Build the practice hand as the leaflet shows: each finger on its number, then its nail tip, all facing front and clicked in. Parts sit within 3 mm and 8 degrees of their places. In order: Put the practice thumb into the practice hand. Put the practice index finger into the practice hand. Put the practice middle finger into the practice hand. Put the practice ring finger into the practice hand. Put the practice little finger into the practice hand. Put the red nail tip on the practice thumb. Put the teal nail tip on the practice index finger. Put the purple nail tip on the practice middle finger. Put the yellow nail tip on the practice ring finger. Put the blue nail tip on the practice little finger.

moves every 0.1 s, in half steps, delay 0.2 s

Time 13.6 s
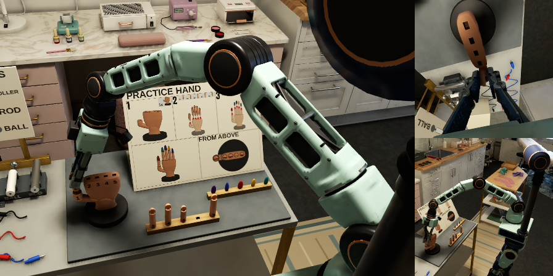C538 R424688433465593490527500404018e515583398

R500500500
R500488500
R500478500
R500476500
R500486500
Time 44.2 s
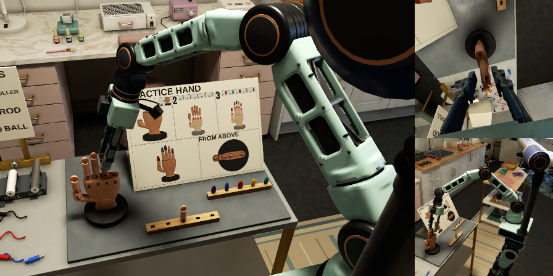C538 R444672438469595491527500404036e529567397

R552456499
R575480495
R587508489
R589532483
R585548482
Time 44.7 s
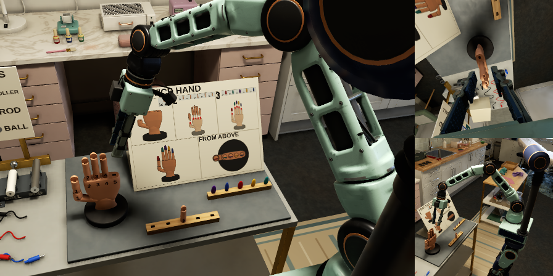C538 R457663438468594491527500404036e540556393

R578556481
R574560483
R572564482500500497500
R568568481
R565572481
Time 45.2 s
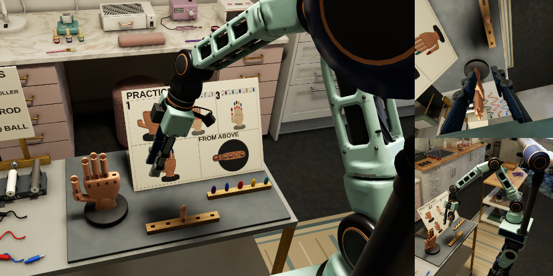C538 R478677433468594491527500404036e550553394

R557568485
R547560487
R532546490
R518532494
R509522495
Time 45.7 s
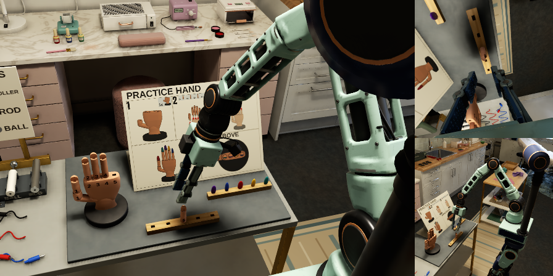C538 R493694428469595491527500404036e555558401

R503508500
hold
R500500500
hold
R500508500
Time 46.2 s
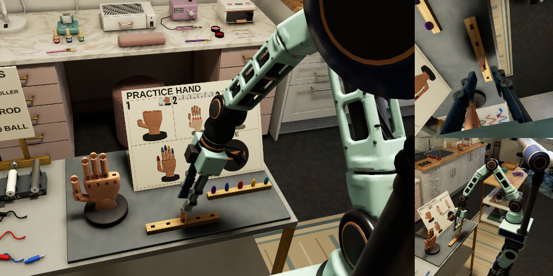C538 R495698428469595491527500404036e555559402

R500524500
R499536502
R500540503
R502536501
R500526500
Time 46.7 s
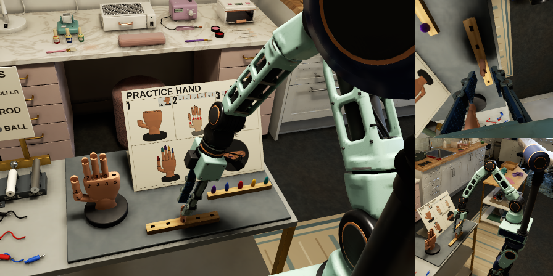C538 R495705428469595491528499404036e554563407

R500516500
hold
hold
R501500498500500500464
hold
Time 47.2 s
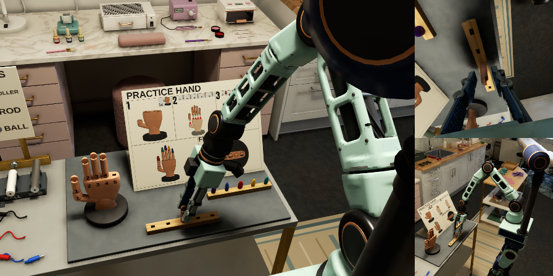C538 R495708428469595491527500404036e553566409

R500500500
hold
hold
hold
hold
